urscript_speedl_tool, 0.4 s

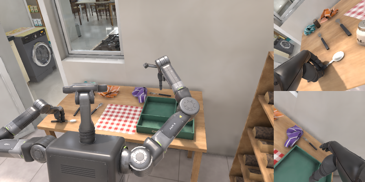R 125 634 1080, 0 100 0, 21 0 98, 96, tips 15 -12 123, 21 106 124, 4 106 125, -13 107 122, -28 104 102. L -573 830 996, 0 100 0, -14 0 -99, 9, tips 16 -32 124, 21 -57 126, 4 -56 124, -13 -53 122, -28 -53 109. Base. Camera 1605, -3 53 85, 100 6 0

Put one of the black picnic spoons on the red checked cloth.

speedl(in_tool([0.000, 0.000, 0.000, 0.00, 0.00, 0.00]), a=5) # right
rq_move(0) # right
set_thumb([0.000, 0.000, 0.000]) # right
set_index([0.000, 0.000, 0.000]) # right
set_middle([0.000, 0.000, 0.000]) # right
set_ring([0.000, 0.000, 0.000]) # right
set_little([0.000, 0.000, 0.000]) # right
speedl(in_tool([0.001, 0.000, -0.030, 0.00, 0.00, 0.00]), a=5) # left
rq_move(255) # left
set_thumb([0.000, 0.000, 0.000]) # left
set_index([0.000, 0.000, 0.000]) # left
set_middle([0.000, 0.000, 0.000]) # left
set_ring([-0.001, -0.003, 0.001]) # left
set_little([0.000, 0.000, 0.000]) # left
set_base([0.000, 0.000, 0.000])
